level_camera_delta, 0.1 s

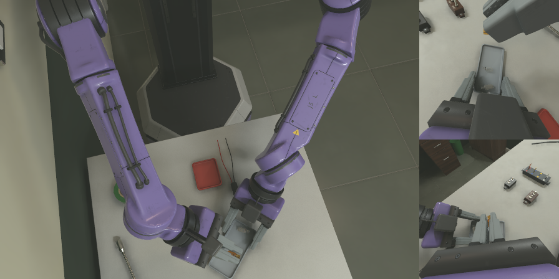R 27 733 66, 66 71 -26, -36 0 -93, 9. L 51 825 117, -33 77 -55, -85 1 52, 60. Camera 845, -2 92 38, 100 2 0

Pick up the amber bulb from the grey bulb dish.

R506451515501485500491 L487501507500478500498
